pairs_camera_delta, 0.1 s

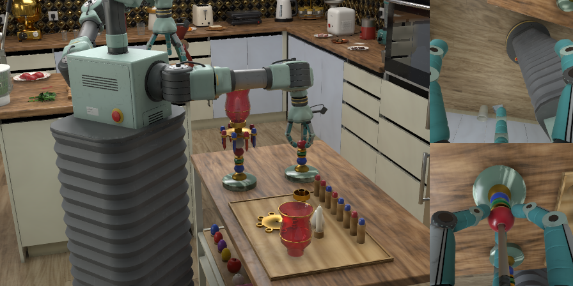R 325 0 2135, 11 94 32, -39 33 -86, 34, tips 0 -26 146, 21 11 146, -22 12 146. L -185 -333 2193, 4 94 34, 83 16 -53, 142, tips 0 82 147, 71 -41 147, -71 -41 147. Base. Camera 883, -4 -94 -34

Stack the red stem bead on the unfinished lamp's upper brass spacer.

R: position x=+0 y=+0 z=+0 rotation rx=-0.2 ry=+0.0 rz=-0.1 grip=-15 thumb thumb_x=+0 thumb_y=+4 thumb_z=-1 index index_x=-5 index_y=-3 index_z=-2 middle middle_x=+4 middle_y=-3 middle_z=-2 | L: position x=+0 y=+0 z=+0 rotation rx=+0.0 ry=+0.0 rz=-0.1 | base forward=+0 left=+0 turn_left=+0.0
